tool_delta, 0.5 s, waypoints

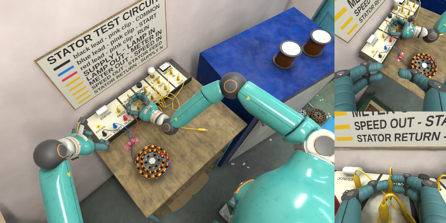R -195 888 531, -77 10 63, 63 -4 78, 3, tips 0 -11 129, 12 9 131, -12 10 131. L -263 726 281, 14 86 50, 94 4 -34, 29, tips 0 24 130, 12 -23 131, -12 -22 131. Base. Camera 942, -3 88 46, 100 3 0

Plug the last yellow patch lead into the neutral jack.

R498501500500500500504t500494499i500507499m500507499 L500500500500500500501t500500500i500500500m500500500 B500500500
